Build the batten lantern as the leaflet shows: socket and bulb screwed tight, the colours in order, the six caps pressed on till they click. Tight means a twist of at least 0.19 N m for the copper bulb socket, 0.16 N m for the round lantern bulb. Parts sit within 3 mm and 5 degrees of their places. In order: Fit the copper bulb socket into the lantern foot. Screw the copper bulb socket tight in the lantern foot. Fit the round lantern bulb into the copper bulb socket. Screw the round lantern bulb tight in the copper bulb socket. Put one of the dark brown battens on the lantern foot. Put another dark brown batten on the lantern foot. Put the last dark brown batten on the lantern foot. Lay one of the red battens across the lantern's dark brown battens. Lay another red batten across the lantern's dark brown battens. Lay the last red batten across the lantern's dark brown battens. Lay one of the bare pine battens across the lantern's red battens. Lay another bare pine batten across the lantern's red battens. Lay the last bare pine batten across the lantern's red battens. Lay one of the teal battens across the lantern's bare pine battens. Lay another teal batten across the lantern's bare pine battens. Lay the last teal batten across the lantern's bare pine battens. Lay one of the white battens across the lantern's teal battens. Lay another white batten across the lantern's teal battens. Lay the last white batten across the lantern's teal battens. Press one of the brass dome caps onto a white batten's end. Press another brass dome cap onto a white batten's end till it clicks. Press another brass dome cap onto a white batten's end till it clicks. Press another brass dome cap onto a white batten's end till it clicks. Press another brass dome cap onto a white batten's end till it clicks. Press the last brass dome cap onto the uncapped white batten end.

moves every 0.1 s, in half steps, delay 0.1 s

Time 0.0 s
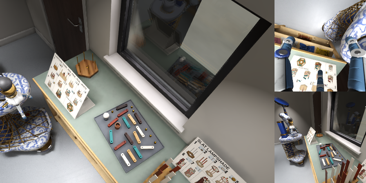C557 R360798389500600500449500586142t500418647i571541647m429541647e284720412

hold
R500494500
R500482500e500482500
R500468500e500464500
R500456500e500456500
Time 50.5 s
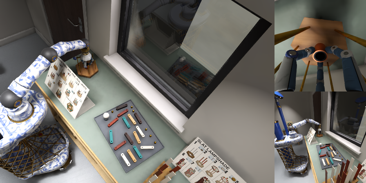C557 R442842520500600500515500599034t500475645i522512646m479512646e398750458

R500498500500616500500
R500498500500616500500
R500500500500616500500
R500498500502616501500
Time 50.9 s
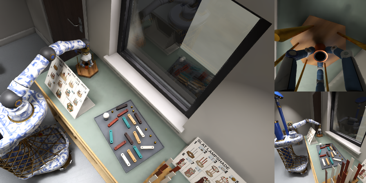C557 R442842520500600500586500550034t500475646i521512645m478512646e394750461

R500498500500616500500
R500500500500616500500e480508513
R498500501500612500500
R498498501500590500500
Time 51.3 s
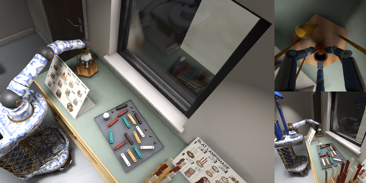C557 R442842520500600500593500464034t500475645i521512645m478512646e391752463

R499500502500568500500i482493492m516488492
R499500502500558500500
R498498499500554500500t500512495i480497492m514483492
R498498499500554500500i479500492m512481492
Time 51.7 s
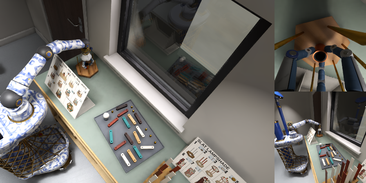C557 R442842520500600500558500419034t500476645i523507645m481517646e389753464

R498500499500552500500i478502492m511479492
R498500499502532501500i477503492m511478491
R498500499500512500500
hold
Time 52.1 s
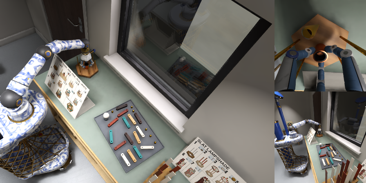C557 R442842520500600500528500404033t500476645i522509645m480515646e388753465

hold
R489500493
R483500485
R475500479
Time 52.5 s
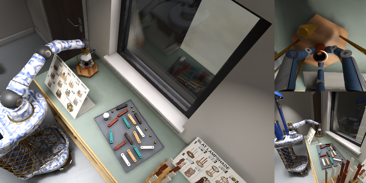C557 R442842520501600500527500404033t500476645i522511646m479513646e387752465

R472500474499500502500i477499491m512485493
R473500476
R476500479t500514495i479496491m513488493
R485500486
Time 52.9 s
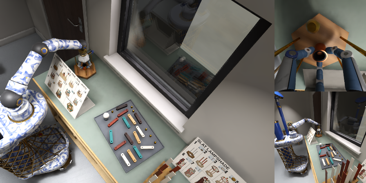C557 R438842516500600501527501404033t500475645i520514646m478510646e383746464

Ri482494491m515489492
hold
Rt500514494i483493491m515490492
Rt500511496i487495494m512493495
Rt500504499i495498499m504497499
Rt500499500i500501500m499500500
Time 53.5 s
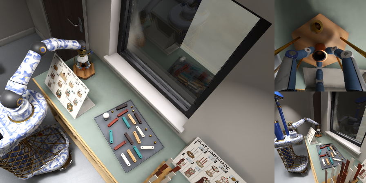C557 R436842515500600501527501404034t500474646i520514645m478510646e382744464

Rt500499500i500501500m499500500
Rt500499500i500502500m498501500
Rt500499499i500501499m497502500
Rt500495499i504503499m494504500
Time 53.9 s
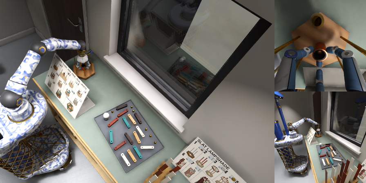C557 R436842515500600500527500404038t500471646i523515646m476510646e382744464

Rt500488500i511506500m490508501
Ri512505500
Rt500495501i508503501m495506501
Ri503500501m496504500
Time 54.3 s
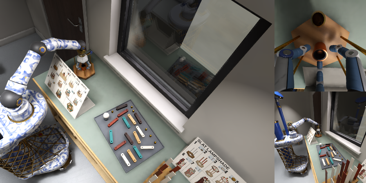C557 R436842515500600500527500404059t500460646i533520646m469516647e382744464

Rm497504499
R498496499
R498476499m496504500
R499452498
R499424498m495503500
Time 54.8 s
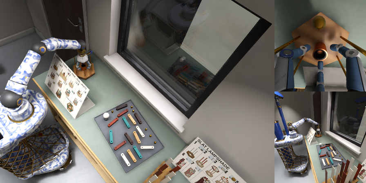C557 R436840515500600500527500404061t500461647i534520647m468519646e382743464

R499402498m495502500
R504394493500496500500
R517404482500486500500m500499500
R548438457498462499500m502498500e519472474
